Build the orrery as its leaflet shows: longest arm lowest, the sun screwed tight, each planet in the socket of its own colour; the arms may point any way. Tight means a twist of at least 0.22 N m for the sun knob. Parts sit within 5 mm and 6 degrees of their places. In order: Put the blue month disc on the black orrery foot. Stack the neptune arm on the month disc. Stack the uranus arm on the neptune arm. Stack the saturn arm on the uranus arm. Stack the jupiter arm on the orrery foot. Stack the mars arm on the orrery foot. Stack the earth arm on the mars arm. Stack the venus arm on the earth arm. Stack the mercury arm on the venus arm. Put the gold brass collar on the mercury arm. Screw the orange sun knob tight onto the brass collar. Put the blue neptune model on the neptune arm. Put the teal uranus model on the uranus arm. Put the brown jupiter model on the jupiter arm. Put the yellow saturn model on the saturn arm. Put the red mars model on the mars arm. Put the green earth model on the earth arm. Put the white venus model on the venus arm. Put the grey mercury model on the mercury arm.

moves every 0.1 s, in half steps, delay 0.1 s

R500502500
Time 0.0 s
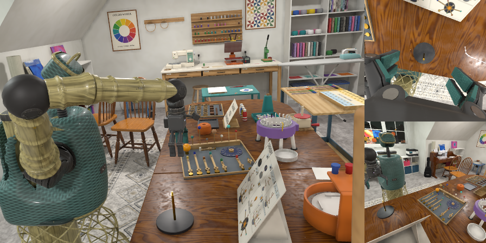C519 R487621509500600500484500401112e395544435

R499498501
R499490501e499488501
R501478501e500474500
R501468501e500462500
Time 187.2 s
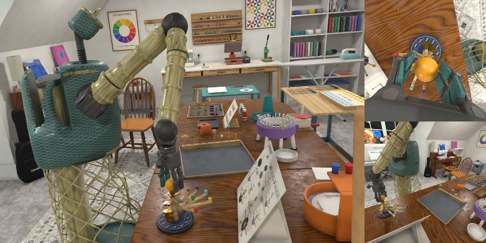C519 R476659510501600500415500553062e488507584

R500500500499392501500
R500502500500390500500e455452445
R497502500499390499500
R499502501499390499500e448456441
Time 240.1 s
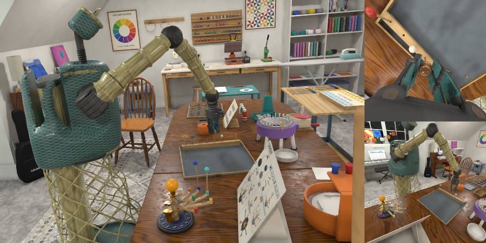C519 R537675695500600500417500444029e484523643

R500470500
R499438499e483456474
R497414494
R495402482
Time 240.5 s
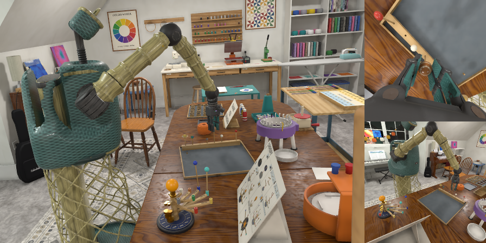C519 R537662695500600500417500444029e480514639

R490402469
R485412448
R480426427e468430428
R476448410500502500500e472438421
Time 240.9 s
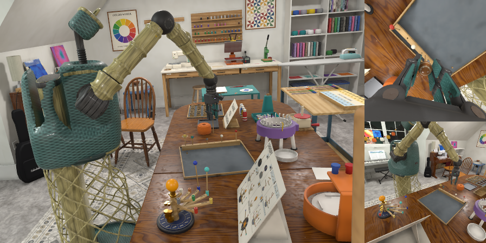C519 R534645686500600500417500444029e472499627

R473466399
R471482395499502501500
R471488395
R470492394499502501500
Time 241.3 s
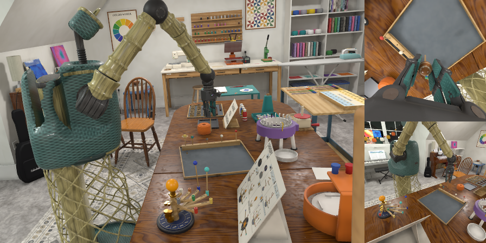C519 R529637665501600501416501445029e466489611

R471490392e477466425
R470490394499502501500e477468422
R470490394
R470492394499502501500
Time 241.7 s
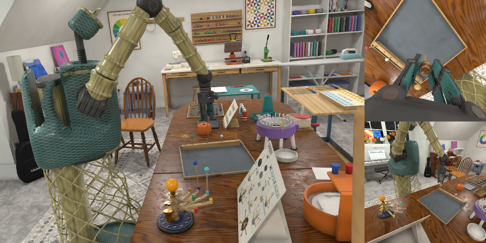C519 R522635641500600501416501446029e461482595

R470492394499502501500
R470490394e463478428
R470490394497502500500e460478425
R470490394
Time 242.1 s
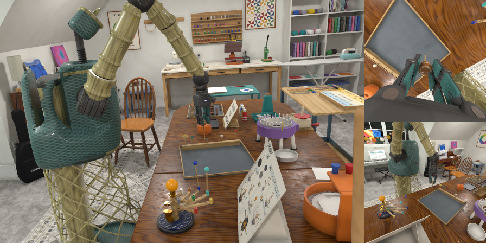C519 R515632615500600501415501448029e454477578

R471490395499502501500
R471490395
R471492392497504500500e450486430
R471492392e447488430
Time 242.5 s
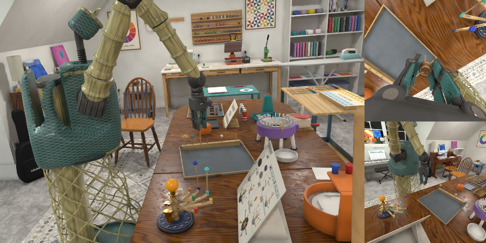C519 R508630592500600501414500449029e445474562

R471490395
R471490395499502501500
R473490394
R471492392497502500500
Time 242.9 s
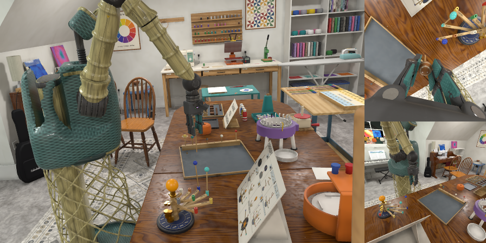C519 R503627572500600501413500450029e433474546

R470496394497502500500e454484494
R471512398497502500500e478486512
R476530405497502500500e500500500
R481558417
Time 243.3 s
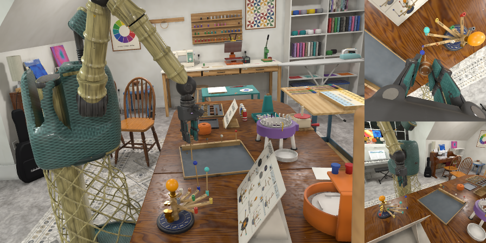C519 R496628550500600501413501451029e428473542

R484580434
R491590459497502500500
R496584480
R500560494
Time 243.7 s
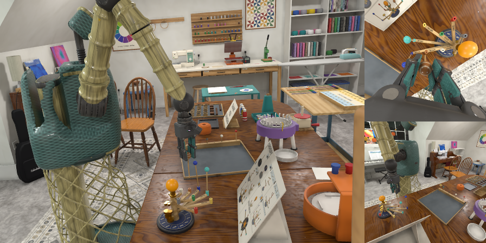C519 R493645538499600501412500452029e442481538

R499536499
R499516499
hold
hold
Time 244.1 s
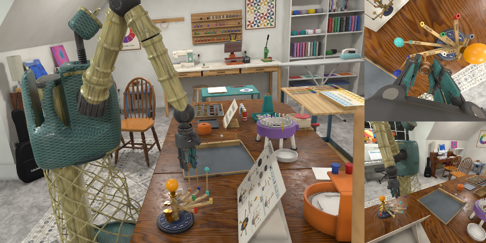C519 R493652537500600500412500452029e447483539

hold
hold
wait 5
R497502503
R496504507
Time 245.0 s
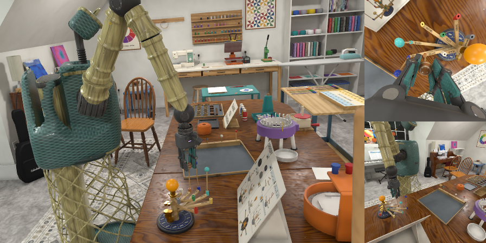C519 R493652537500600500412500452029e447483539

R496506507
R496506504
R497506503
R499508501
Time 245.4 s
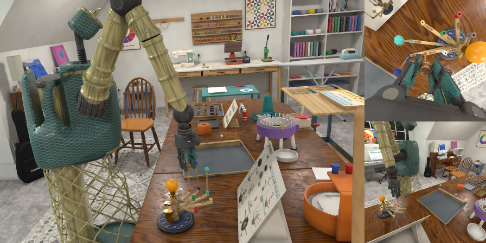C519 R492652538500600500412500452029e448483540

R500508500
R500510500
R499510501
R499508501
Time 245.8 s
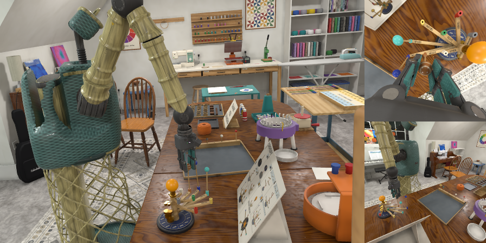C519 R492654538500600500412500452029e450484540

hold
hold
R500502500
hold
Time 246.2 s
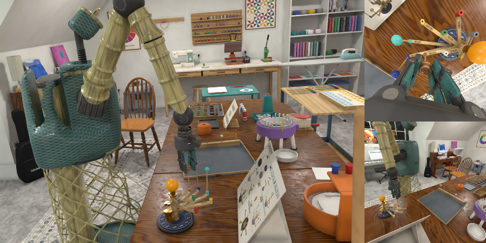C519 R492655538500600500412500452029e451485540

hold
hold
R500508503
R499516501
R500520500
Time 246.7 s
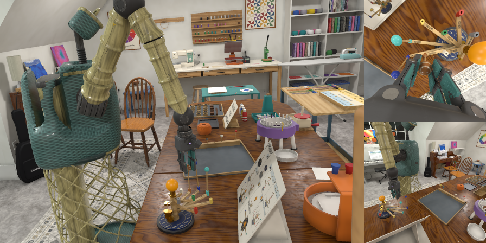C519 R492656538500600500412500452029e452486540

R500518500500500500515
hold
R499504501
hold
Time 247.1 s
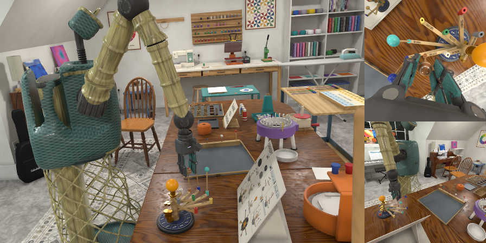C519 R492659538500600500412500452044e454487540

hold
hold
hold
R500486500e477488493
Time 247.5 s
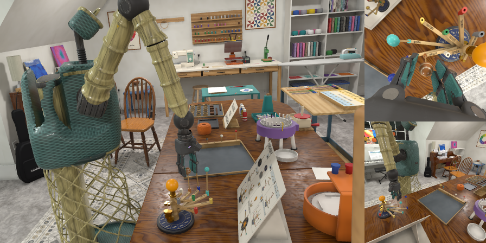C519 R492658538500600500412500452044e455487540

R500470503e460478493
R500450508500498497500
R501440517499496499514
R503450538500494500500
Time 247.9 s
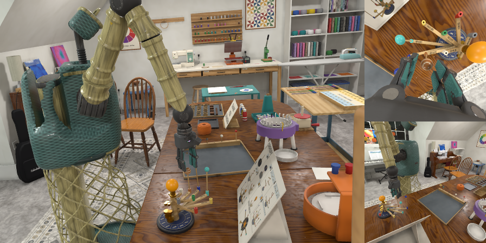C519 R493649540501600500413501451046e445481541

R507472561500490500500
R514494583499486501500
R517508600497484500500e530494568
R516512610499484499500e533498571
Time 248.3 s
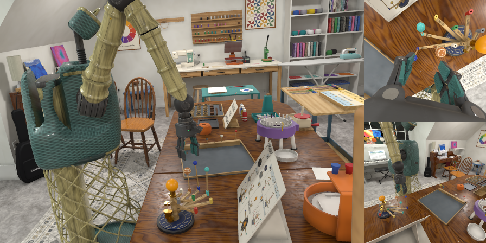C519 R495645557501600498418500443058e447478553

R513512610500482497500
R511512610501482499500
R511514610500482500500
R508514610500482497500
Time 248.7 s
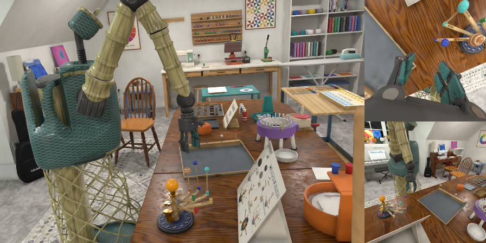C519 R498648580502600497426499433058e454478572

R505514610500482497500
R499512610501482499500e513504569
R499512610501482499500e509506565
R498512609501482499500
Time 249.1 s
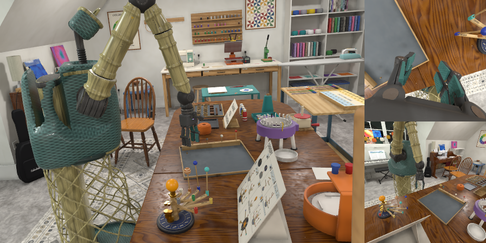C519 R498650604503600497436500423058e458480592

R494514611501482499500
R489512612501482499500
R486512610500482497500
R488512608500482497500
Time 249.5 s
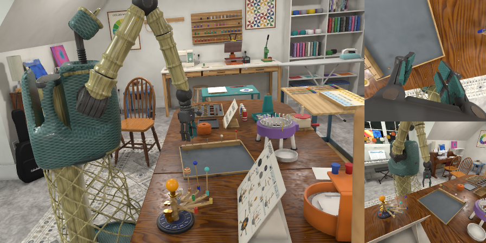C519 R496653631506600496448499414058e457482611

R489514609501482499500
R489514609501482499500e494514557
R488514608501482499500
R489512609501480499500
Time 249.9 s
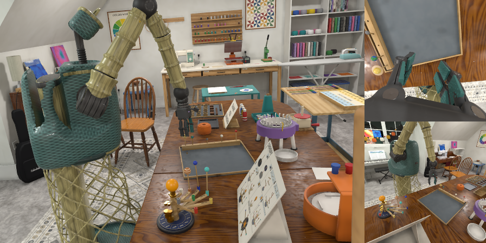C519 R493655651507600496459499409058e455486627

R488512611501480499500
R488512611501482499500
R488514608501482499500e492520547
R489514604501484499500e510522528
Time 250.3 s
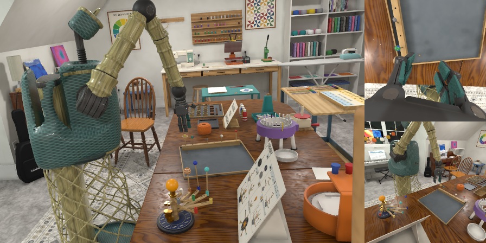C519 R490658675508600497472499404058e453490641

R490518594501484499500e525526514
R493532570501488499500e535532513
R496544545501492499500e536536514
R498540523e523528513
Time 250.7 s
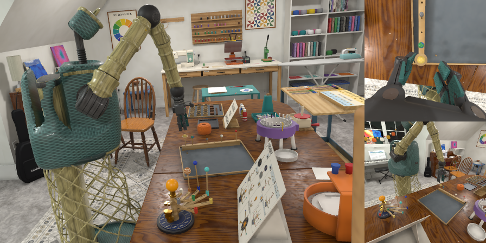C519 R489664691509600498481499402058e459498646

R499528507e509514511
R499514499e502504504
Re499498499
hold
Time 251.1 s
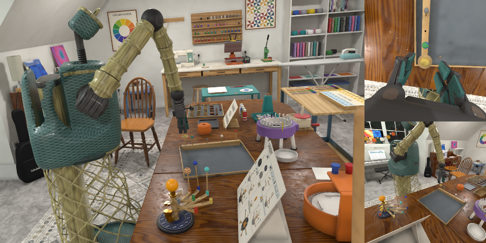C519 R489667692510600498481500402058e460501648

hold
hold
R500514500e511506497
R503528500e520518499
R503538500e519524509
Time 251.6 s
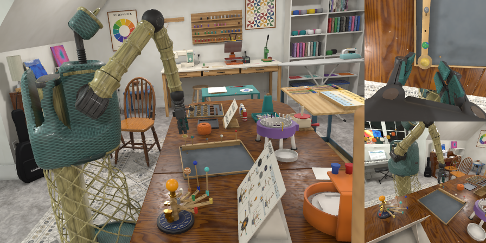C519 R489670692510600498481500402058e463503648

R501540501e516524512
R500534500e513520509
R500526500e512516505
R500514500e504506501
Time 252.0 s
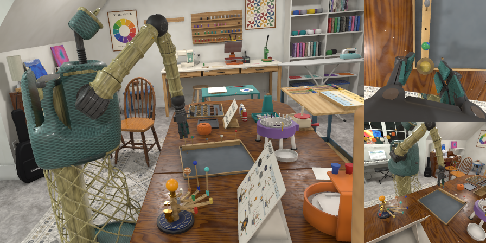C519 R489677692509600498481500402058e466508651

R500506500e501498499
Re498496496
R500502500500500500460
R499502499500500500460
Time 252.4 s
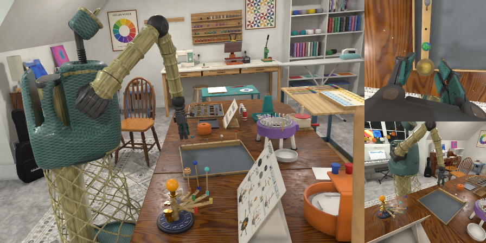C519 R489677692510600498481500402057e466509651

R500502500500500500460
R500502500500500500460
hold
hold
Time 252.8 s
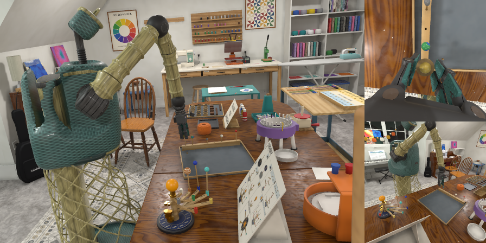C519 R489677692510600498481500402039e466509651

hold
hold
R500488500
R500468500
R499438499e495454446
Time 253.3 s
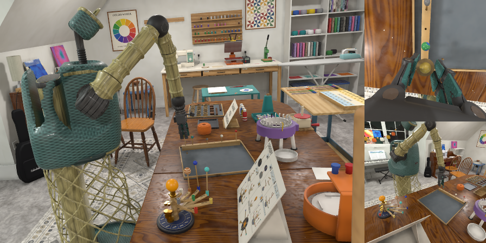C519 R489674692510600498481500402039e466506649

R498414496e492440425
R501400484e490434407
R502398472e487436396
R508404453e486438387
